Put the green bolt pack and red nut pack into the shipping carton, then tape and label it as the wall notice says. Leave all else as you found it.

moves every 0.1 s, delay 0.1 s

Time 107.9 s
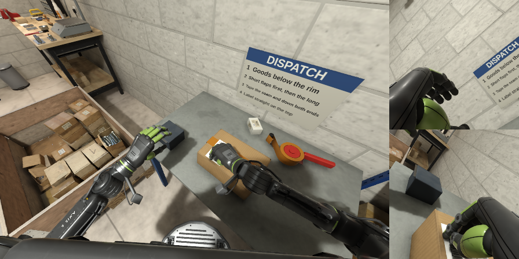C549 R518634327481592535456460580000t515554619i525548625m503549624r488551622l472553609e605609255 L472606330557542570470591470050t515486624i521421626m504421626r487420622l473418610e398615226 E503550

Rt507519486i497481490m503492496
R504500500t507519487
R505486500
R508473504t503512492i497486493m499495497r499504500l500503501
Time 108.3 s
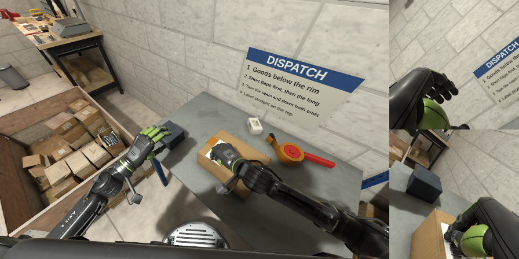C549 R518634326482593533456462581000t516558617i522548624m506548623r488550622l472553609e605608255 L472606330557542570470591470050t515486624i521421626m504421626r487420622l473418610e398615226 E503550

R513467507499502500500t500489503i499505500m498510501r499515501l499512501
R521468512498503499500t499465508i500524501m499524504r500520501l500521501
R528470516497503499500t500463509i501527501m499528504r501520500l501520500
R532472520497504499500t500462510i502524502r501512499l501513499
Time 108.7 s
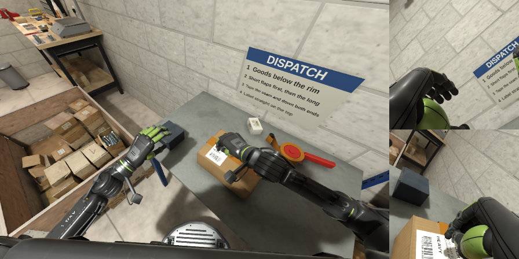C549 R525620330484593532458464583000t514557615i522551622m504555623r487567623l471569611e609602259 L472606330557542570470591470050t515486624i521421626m504421626r487420622l473418610e398615226 E503550

R532472521497504499500t500461508i502523503r500507499l501507499
R532472520497504498500t499486500i499509500m500504499l500503499
R532472519498504498500t500494499
R532472519498505499500i498502500
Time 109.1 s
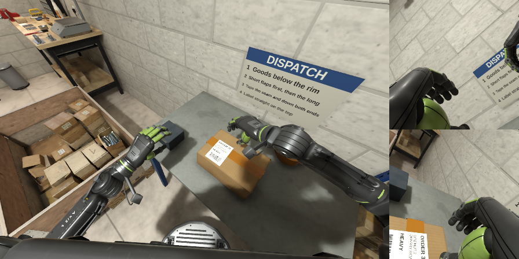C550 R539609339487595528462469587045t514517625i523577625m504577626r488577622l473579609e616591263 L472606330557542570470591470050t515486624i521421626m504421626r487420622l473418610e398615226 E503550

R531472519497505499500t501500500
R522480514i499499500
R509491505t501501500i499499501
hold
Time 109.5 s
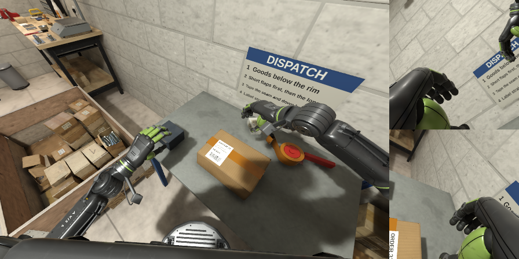C550 R550600346490596526466472590046t514516625i522578625m504577626r488577622l472579609e620582265 L472606330557542570470590470050t515486624i521421626m504421626r487420622l473418610e398615226 E503550

R499499499
hold
hold
hold
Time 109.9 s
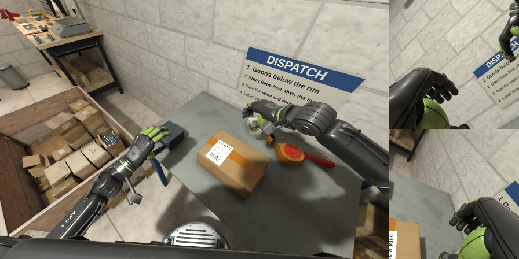C550 R550600346490596526466472590045t515517625i521577626m504577626r488577622l472579609e620582265 L472606330557542570470591470050t515486624i521421626m504421626r487420622l473418610e398615226 E503550

hold
hold
hold
hold
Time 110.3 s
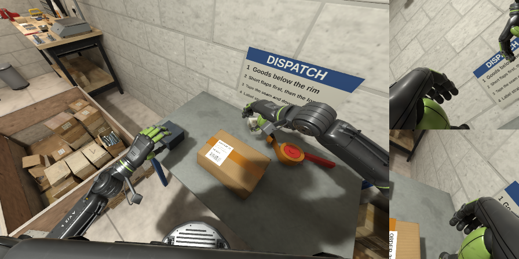C550 R550600346490596526466472590045t515517625i521577626m504577626r488577622l472579609e620582265 L472606330557542570470590470050t515486624i521421626m504421626r487420622l473418610e398615226 E503550

done
